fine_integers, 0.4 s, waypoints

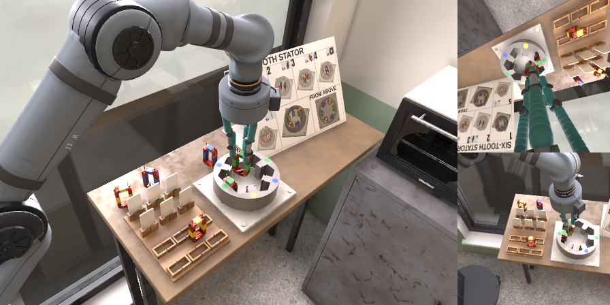R 662 -81 190, 13 2 -99, -99 -4 -13, 25. Base. Camera 125 -336 727, 65 35 -67, 52 -85 6
66166,-8064,19049,-21870,21006,-1262,2537,0,0,0

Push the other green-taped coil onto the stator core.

71866,-8195,11853,-18680,23834,-2029,1542,-4,-15,-2
